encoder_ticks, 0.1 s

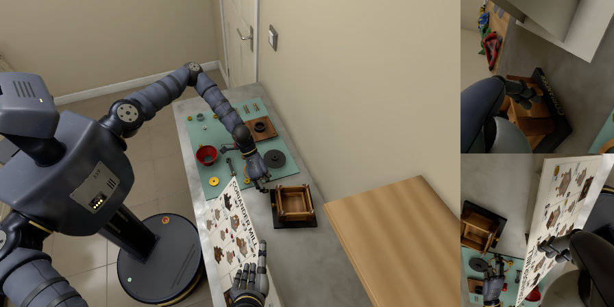R joints 89 14 -61 49 -72 97 -62, 623 8 375, -24 94 -24, 1 -25 -97, 96, tips 15 -12 123, 21 106 124, 4 106 125, -13 107 122, -28 104 102. L joints 52 80 -77 107 81 -23 -49, 511 365 85, 44 21 -87, -43 90 0, 82, tips 15 2 124, 24 -95 125, 6 -95 125, -10 -40 66, -21 -39 59. Torso joints 762. Base. Camera 660 -136 1019, -29 50 -82, 91 41 -7
3056,2209,1349,2609,1229,3155,1341,96,15,-12,123,21,106,124,4,106,125,-13,107,122,-28,104,102,2638,2961,1175,3271,2968,1786,1488,82,15,2,124,24,-95,125,6,-95,125,-10,-40,66,-21,-39,59,762,0,0,2048

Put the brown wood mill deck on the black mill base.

3056,2209,1349,2609,1228,3155,1341,96,15,-12,123,21,106,124,4,106,125,-13,107,122,-28,104,102,2627,3036,1194,3224,3261,1740,1254,82,15,2,124,24,-96,125,6,-95,125,-10,-40,66,-21,-39,59,762,0,0,2048
